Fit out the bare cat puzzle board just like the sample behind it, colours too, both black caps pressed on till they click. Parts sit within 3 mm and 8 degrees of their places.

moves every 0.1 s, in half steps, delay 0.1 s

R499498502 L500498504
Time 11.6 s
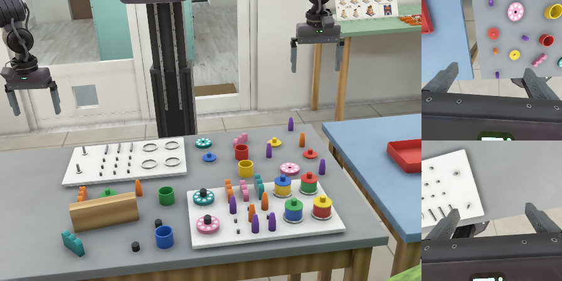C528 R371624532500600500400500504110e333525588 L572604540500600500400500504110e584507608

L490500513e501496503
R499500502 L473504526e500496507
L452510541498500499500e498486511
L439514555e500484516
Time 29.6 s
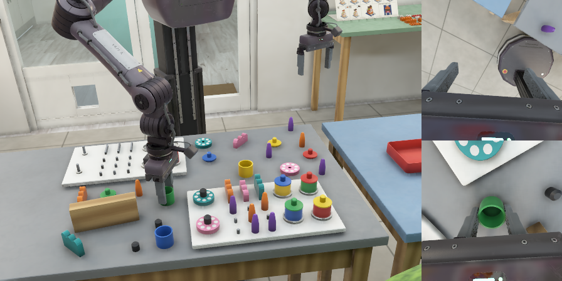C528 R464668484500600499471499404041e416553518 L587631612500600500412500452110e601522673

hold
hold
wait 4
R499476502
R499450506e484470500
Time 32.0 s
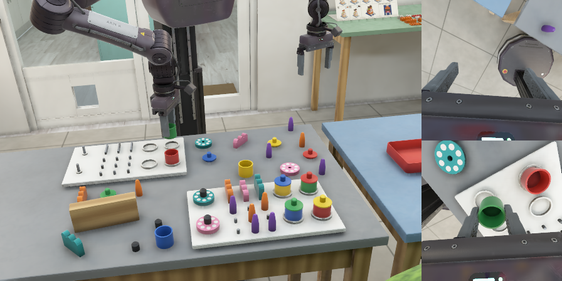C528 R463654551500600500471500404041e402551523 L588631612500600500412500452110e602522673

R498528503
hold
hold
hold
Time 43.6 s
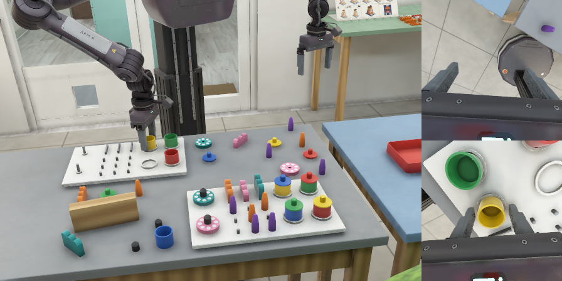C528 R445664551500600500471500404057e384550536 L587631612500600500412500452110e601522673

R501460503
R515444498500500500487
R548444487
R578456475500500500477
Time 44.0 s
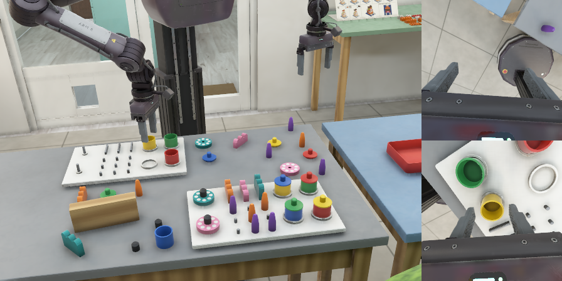C528 R447655551501600500471500404057e382548537 L587631612500600500412500452110e601522673

R598474468
R606488468e616516432
R606496468
R603502468
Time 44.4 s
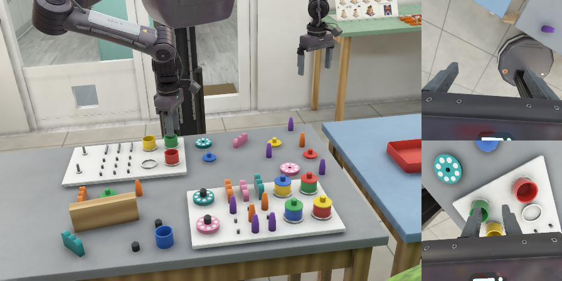C528 R469650544500600500471500404034e401551523 L588631611500600500412500452110e602522673

R602510470
R588518474
R562526481
R534526490
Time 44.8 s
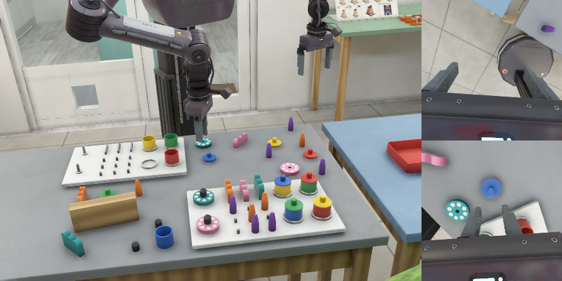C528 R490653537500600500471500404034e423555516 L588631612500600500412500452110e601522673

R512514496
hold
hold
hold
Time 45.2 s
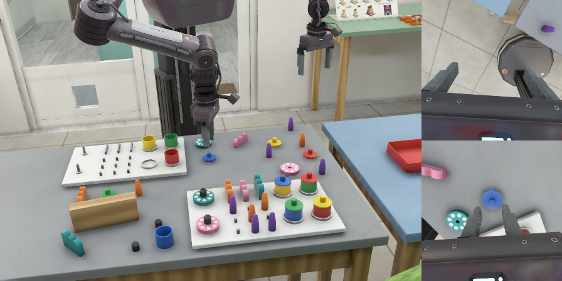C528 R493656536500600500471500404034e428557516 L588631612500600500412500452110e601522673

R497524501
R495548501e511518504
R495554501
R497546501
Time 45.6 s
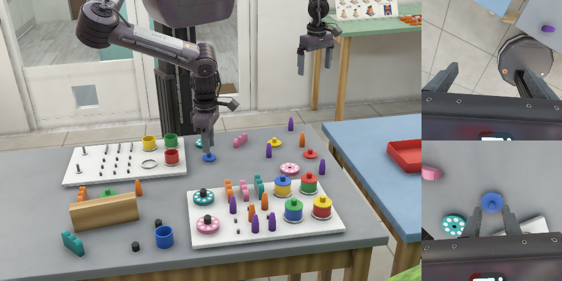C528 R493663536500600500471500404034e429559517 L588631612500600500412500452110e601522673

R497526501500500500500
R497506501
hold
R497500501500500500467
R497500501
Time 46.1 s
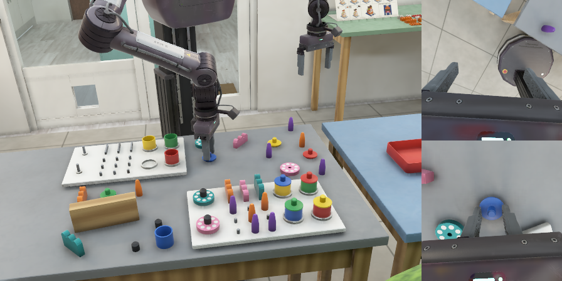C528 R493668536500600500471500404034e430562518 L588631612500600500412500452110e601522673

hold
hold
hold
hold
hold
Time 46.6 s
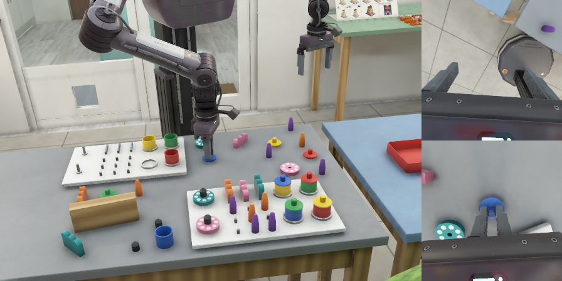C528 R493668536500600500471500404013e431562518 L588631612500600500412500452110e601522673

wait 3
R497474501
R495446501
R478426505
R459420515e455458494
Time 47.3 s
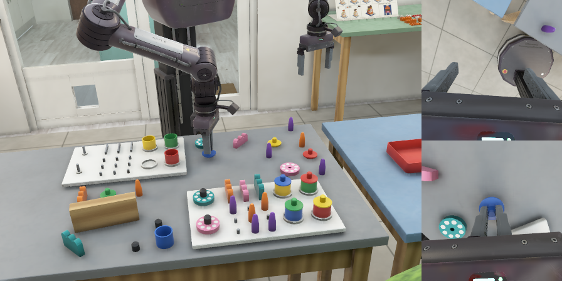C528 R493662536500600500471500404013e429560517 L588631612500600500412500452110e601522673

R437430520e439458501
R416450527e423468512
R404470531e411478524
R400486531e404484536
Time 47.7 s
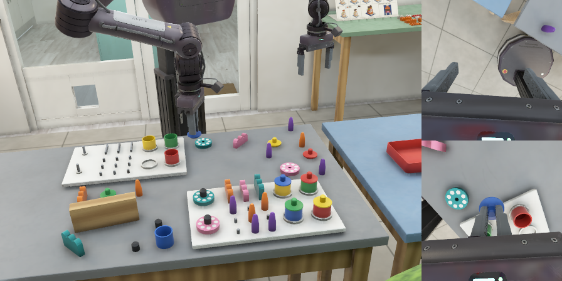C528 R480648540500600500471500404013e415551518 L588631612500600500412500452110e601522673

R399498533e400488547
R401504534e398486558
R402512532e401482569
R411518528
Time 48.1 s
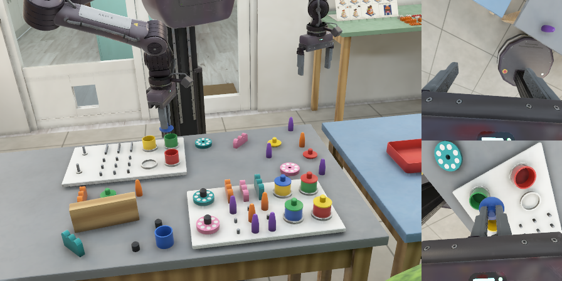C528 R458646547500600500471500404013e392548528 L587631612500600500412500452110e601522673

R442530519
R473538510
R492528502
hold
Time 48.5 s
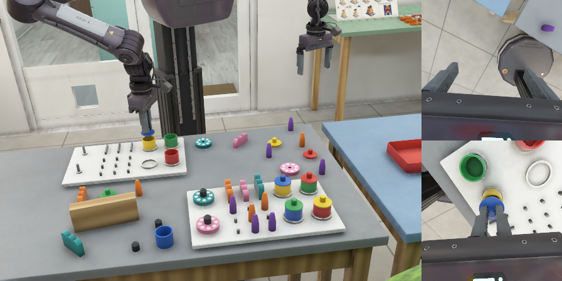C528 R445653552500600500471500404013e380546539 L587630612500600500412500452110e601522673

hold
hold
hold
hold
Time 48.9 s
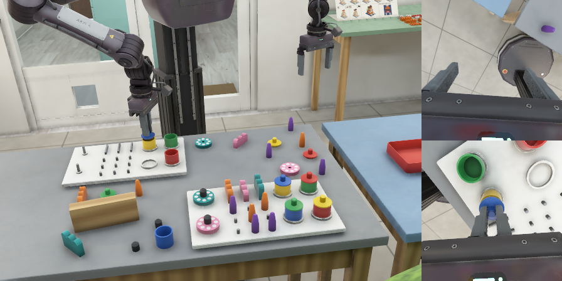C528 R445654551500600500471500404013e380546539 L588631612500600500412500452110e601522673

hold
R500502500
R501506503
R498510503
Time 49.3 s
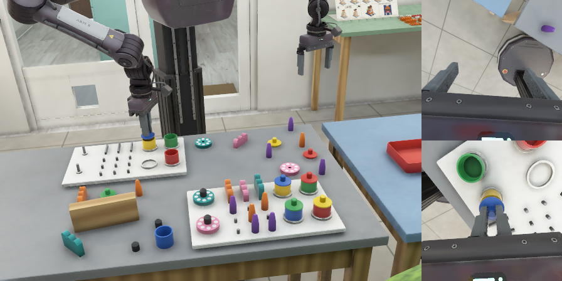C528 R445654551500600500471500404013e381546538 L588631612500600500412500452110e601522673

R499510502
R499510502
R499508502
hold
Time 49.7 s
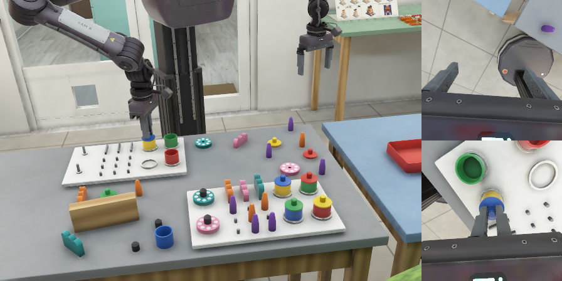C528 R445656552500600500471500404013e381547538 L587631612500600500412500452110e601522673

hold
R499500502
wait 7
R499500502500500500515
hold
hold
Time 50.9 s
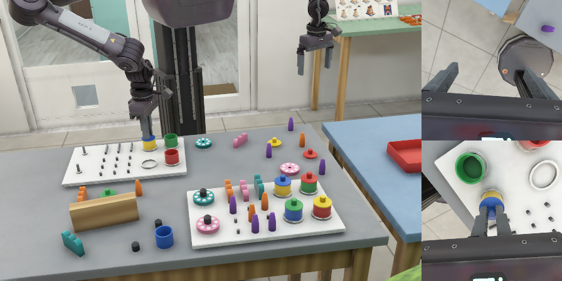C528 R445656552500600500471500404013e382547538 L587631612500600500412500452110e601522673

hold
hold
hold
R500492500
R502470501
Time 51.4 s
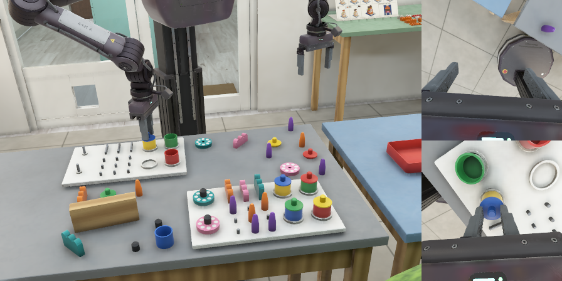C528 R445657552500600500471500404028e382548538 L587631612500600500412500452110e601522673

R513454501498500499503
R552458503
R588472504
R608484502
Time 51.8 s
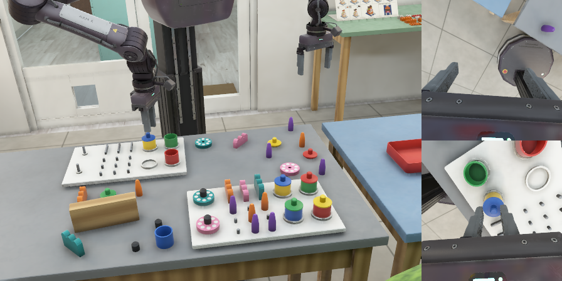C528 R450649552501600499471500404028e384547535 L587630612500600500412500452110e601522673

R613492502e640526426
R611496506e642516443
R609498509e641500456
R609498509e640484469
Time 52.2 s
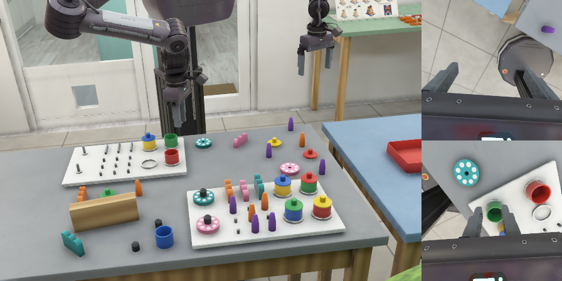C528 R474647552500600500471500404031e414553518 L588631611500600500412500452110e602522673

R609498505500500500503e630482485
R609498505e617494500
R609498505e606498510
R607498504e605484516
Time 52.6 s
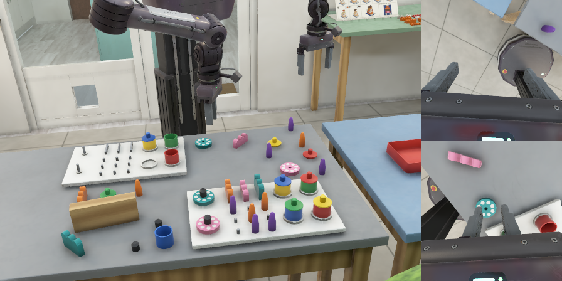C528 R499647553499600500471500404031e443551515 L588631612500600500412500452110e601522673

R607500504e601482523
R607504504
R606508505
R604518506
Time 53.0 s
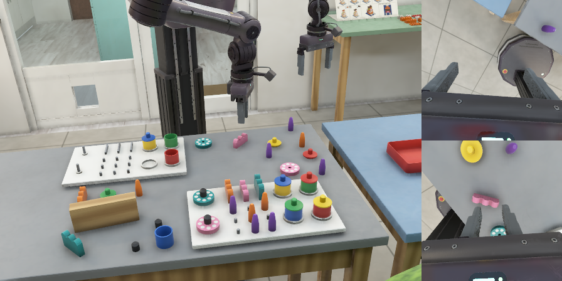C528 R524647554499600500471500404034e465549520 L588631612500600500412500452110e601522673

R594526503
R566536502
R537538501
R512522500
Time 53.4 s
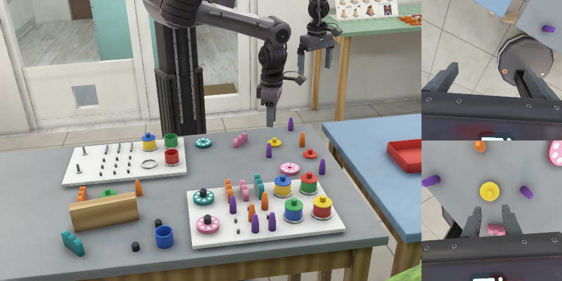C528 R544653555499600500471500404034e481554531 L588631612500600500412500452110e601522673

R498506499
hold
hold
hold
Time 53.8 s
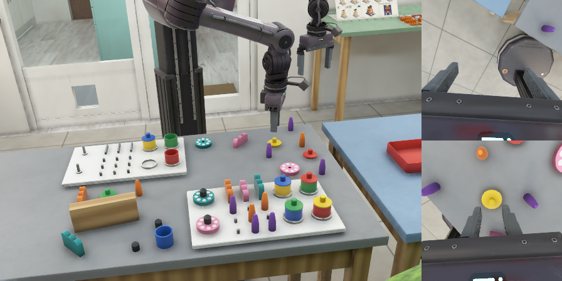C528 R546656555500600500471500404034e483555533 L587631612500600500412500452110e601522673

R497502501
R497524501
R496546500e507522516
R495550501e509522517
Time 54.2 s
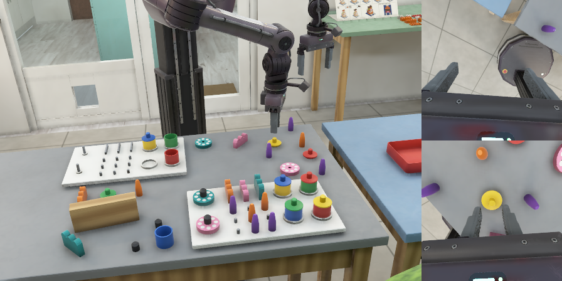C528 R546659555500600500471500404034e483557533 L588631612500600500412500452110e601522673

R497544501e509520517
R497526501
hold
hold
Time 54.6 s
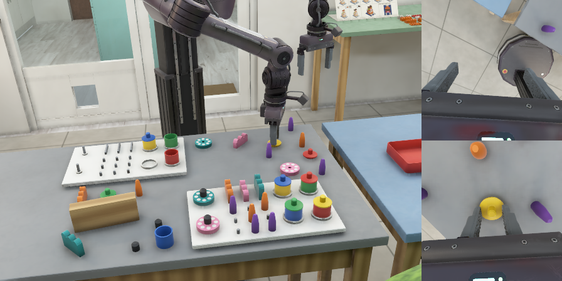C528 R546668555500600500471500404034e485561536 L588631612500600500412500452110e601522673

R497498501501500498466
hold
hold
R497498501
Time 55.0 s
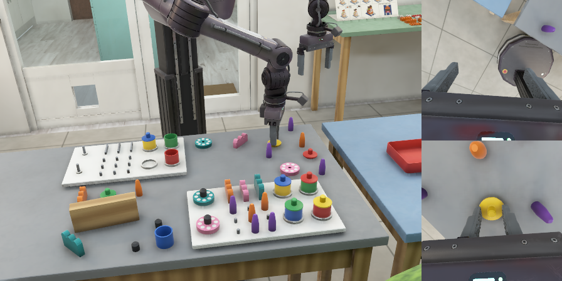C528 R546668555500600500471500404034e484561536 L588631612500600500412500452110e601522673

hold
hold
hold
hold
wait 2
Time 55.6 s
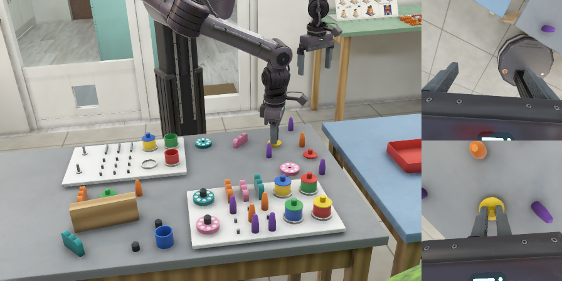C528 R546668555500600500471500404013e484561536 L588631612500600500412500452110e601522673

R497474501
R494448499
R476428493
R454422487
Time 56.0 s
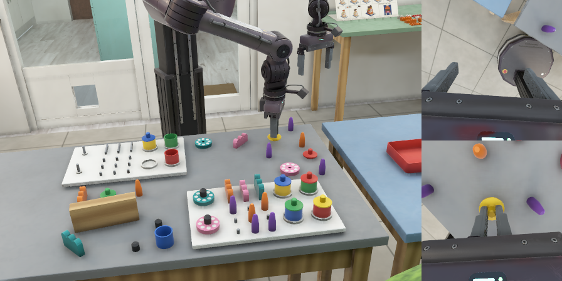C528 R545661554500600500471500404013e483558533 L588631612500600500412500452110e601522673

R431432479
R414450472e429466451
R406468469e424472456
R402482469e418476462
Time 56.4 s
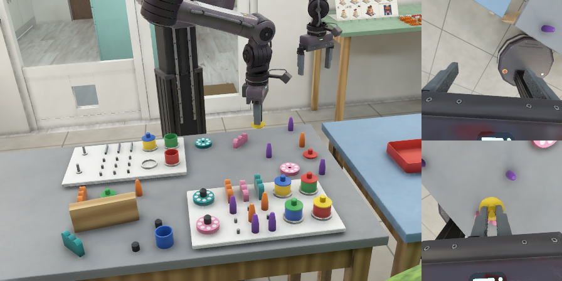C528 R529647549501600500471500404013e469550522 L588631612500600500412500452110e601522673

R399492470
R400498468
R400500468
R400498468
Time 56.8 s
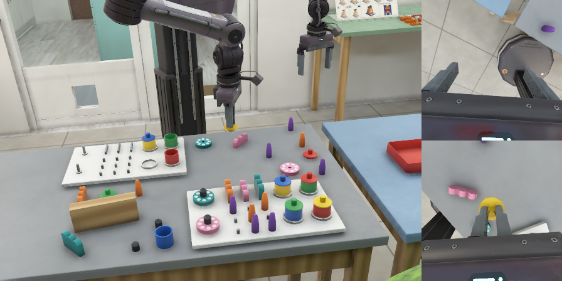C528 R508646542501600500471500404013e449546515 L588631612500600500412500452110e601522673

R400500468e406482497
R400502468
R400502468
R400504468
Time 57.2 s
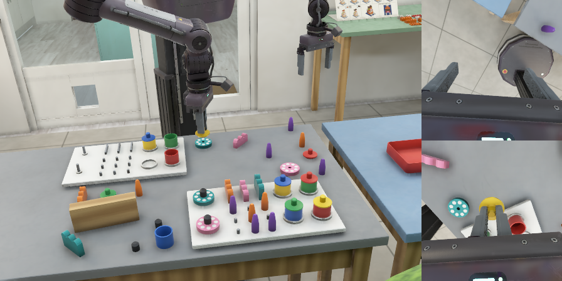C528 R486646535500600500471500404013e426543514 L588631612500600500412500452110e601522673

R405510468
R410518472
R440532483499500502500e455502517
R472538492
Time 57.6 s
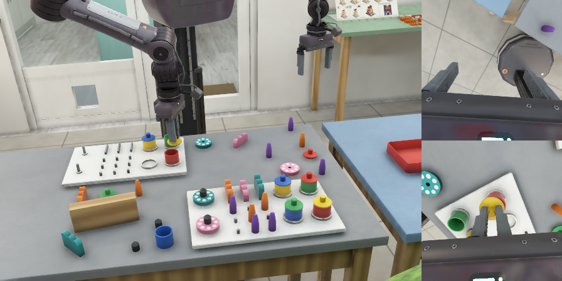C528 R466649528500600500471501404013e404542521 L587631612500600500412500452110e601522673

R493524496
R500508500
hold
R498498503
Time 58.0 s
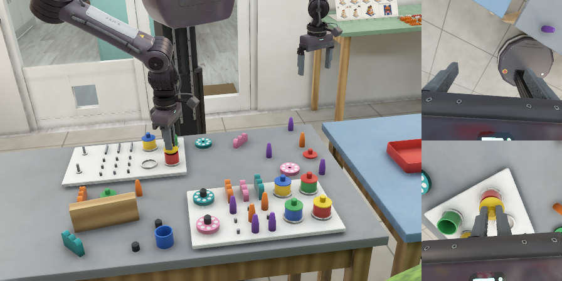C528 R465654527500600500471500404013e403543521 L588631611500600500412500452110e601522673

hold
hold
R500500500
R500502500
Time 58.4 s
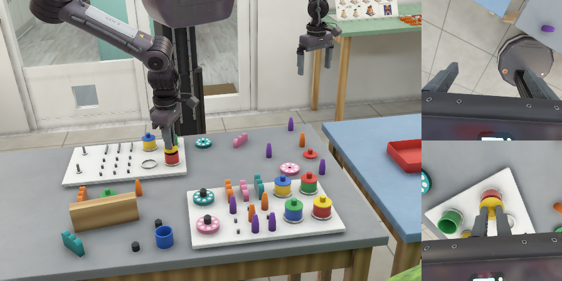C528 R465654527500600500471500404013e403543521 L587631612500600500412500452110e601522673

R499506502
R499508502
R499510502
R497510501
